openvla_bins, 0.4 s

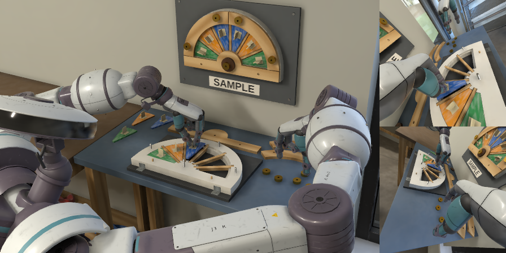R 301 100 1469, 4 87 48, -56 -38 74, 60, tips 21 3 154, 21 113 155, 9 54 93. L 11 48 1679, 15 87 47, -99 10 13, 0, tips 21 -49 153, 25 -66 155, 9 -55 79. Camera 1755, -5 -88 -48

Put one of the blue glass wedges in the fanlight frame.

128 128 128 128 128 128 129 128 128 128 128 128 128 128 128 128 127 130 130 130 126 124 0 128 128 128 128 128 128 128 128 128
